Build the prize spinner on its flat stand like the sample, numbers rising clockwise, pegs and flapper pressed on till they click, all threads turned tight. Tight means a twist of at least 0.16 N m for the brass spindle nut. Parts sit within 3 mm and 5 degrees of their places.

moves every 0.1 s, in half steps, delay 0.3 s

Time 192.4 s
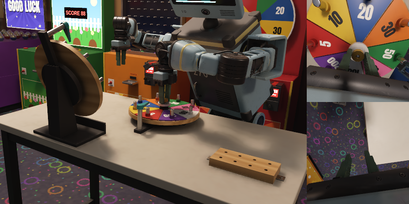C516 R459577681501600499450500413034e482549748 L514596575500600499560500580038e567548520

L500500500500428500500e500492500
L500500500500398500500
L500500500500388500500
L500500500500388500500
L500500500500388500500e500494500
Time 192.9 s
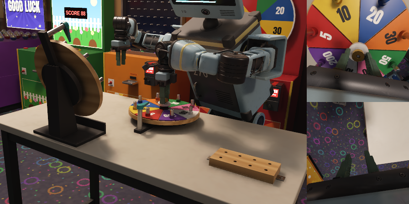C516 R459577681501600499450500413034e482549748 L514596575500600499538500592039e567547520

L500500500500386500500
L500500500500386500500
L500500500500386500500
L500500500500388500500e500494500
L500500500500388500500
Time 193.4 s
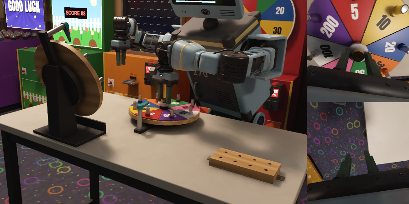C516 R459577681501600499450500413034e482549748 L514596575500600500429500571039e567547520

L500500500500388500500
L500500500500388500500
L500500500500386500500e500494500
L500500500500388500500
L500500500500388500500
